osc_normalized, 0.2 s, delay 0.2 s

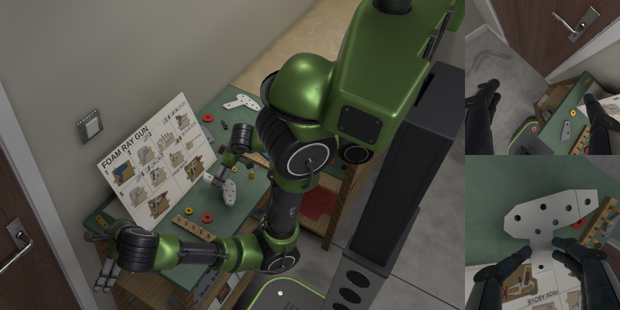R 439 -56 66, 19 42 -89, -38 87 33, 30, tips 0 -25 145, 12 23 146, -12 22 147. L 421 459 287, 45 21 -87, 61 -78 13, 126, tips 0 75 145, 12 -74 147, -12 -74 147. Base. Camera -132 780 1281, 36 -58 -73, -83 -55 3

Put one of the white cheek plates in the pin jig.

[-0.031, -0.134, 0.059, 0.210, 0.030, -0.477, 0.76, 0.000, 0.000, 0.000, 0.000, 0.000, 0.000, 0.000, 0.000, 0.000, 0.000, 0.000, 0.000, 0.000, 0.000, 0.000, -1.00, 0.000, 0.000, 0.000, 0.000, 0.000, 0.000, 0.000, 0.000, 0.000, 0.000, 0.000, 0.000]
